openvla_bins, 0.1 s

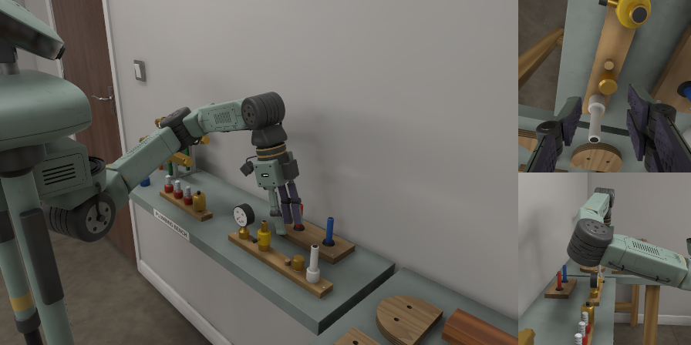R 60 107 834, 21 95 23, 53 -31 79, 44. Camera 542, 1 -93 -37

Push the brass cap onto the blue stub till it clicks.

132 140 132 128 128 128 93
